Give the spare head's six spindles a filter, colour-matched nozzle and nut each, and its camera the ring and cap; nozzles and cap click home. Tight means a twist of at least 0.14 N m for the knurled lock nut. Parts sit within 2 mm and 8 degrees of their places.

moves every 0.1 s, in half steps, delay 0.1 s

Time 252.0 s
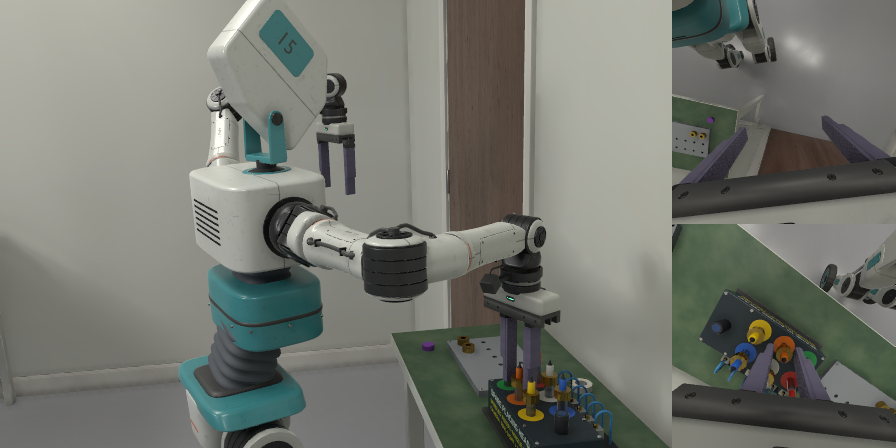C514 R572641516500600500448500585035e515569466 L498582683500600500455500589128e426524704

hold
hold
hold
R500500498500546500500
R500500498500592500500e500508498
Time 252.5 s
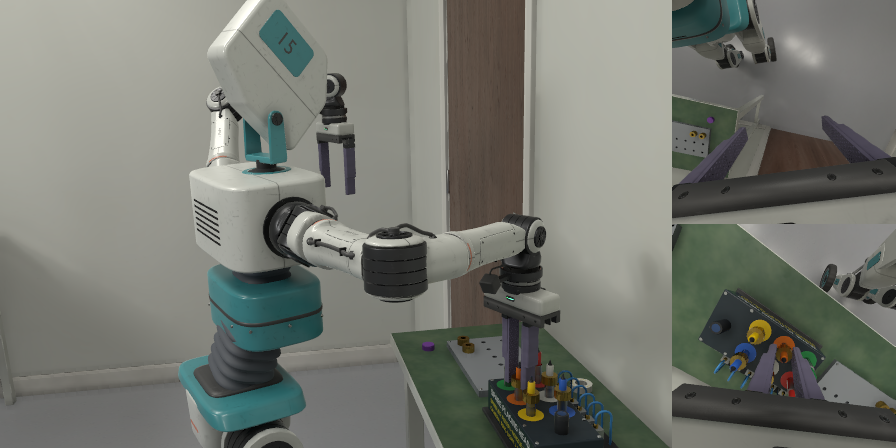C514 R572641516500600501452499588026e515569466 L498582683500600500455500589128e426524704

R500500498500608500500
R500500500500610500500
R500500500500612500500
R500500500500610500500
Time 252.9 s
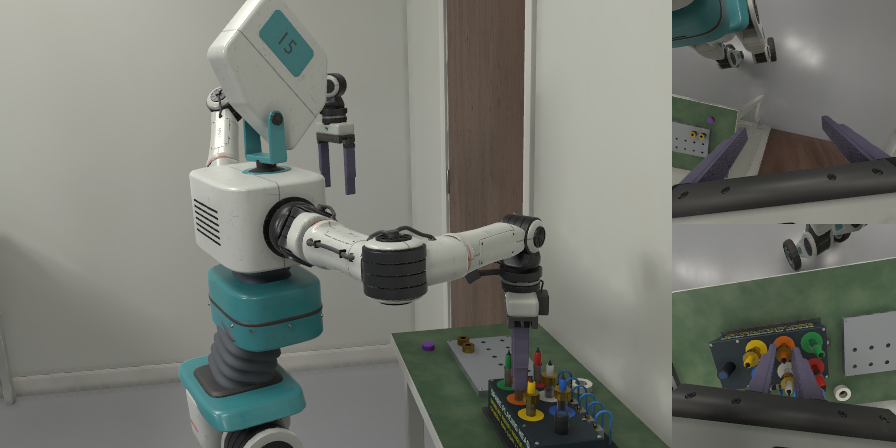C514 R572641516500600500530500595026e515570466 L498582683500600500455500589128e426524704

R500500500500610502500
R500500500500610502500
R500500500500610500500
R500500500500610500500
